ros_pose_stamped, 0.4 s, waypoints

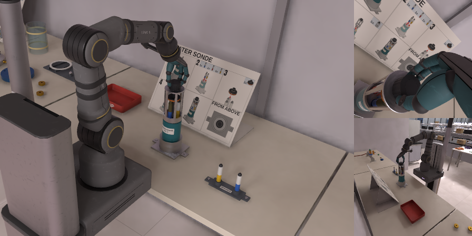R 413 3 274, -12 2 -99, 97 -23 -12, 31, tips 14 18 104, 20 62 105, 5 63 105. Base. Camera -592 -670 889, 71 46 -53, 58 -81 7
pose: {position: {x: 0.4133, y: 0.0030, z: 0.2743}, orientation: {x: -0.782, y: -0.621, z: 0.040, w: 0.045}}
gripper: {position: 0.0315}
thumb: {thumb_x: 0.0142, thumb_y: 0.0183, thumb_z: 0.1043}
index: {index_x: 0.0198, index_y: 0.0622, index_z: 0.1051}
middle: {middle_x: 0.0045, middle_y: 0.0625, middle_z: 0.1049}
base: {forward: 0.0000, left: 0.0000, turn_left: 0.000}

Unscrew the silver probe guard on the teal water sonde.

pose: {position: {x: 0.4127, y: 0.0013, z: 0.2742}, orientation: {x: -0.385, y: -0.921, z: 0.056, w: 0.022}}
gripper: {position: 0.0165}
thumb: {thumb_x: 0.0151, thumb_y: 0.0535, thumb_z: 0.0894}
index: {index_x: 0.0182, index_y: 0.0422, index_z: 0.1001}
middle: {middle_x: 0.0046, middle_y: 0.0437, middle_z: 0.0989}
base: {forward: 0.0001, left: 0.0001, turn_left: 0.000}
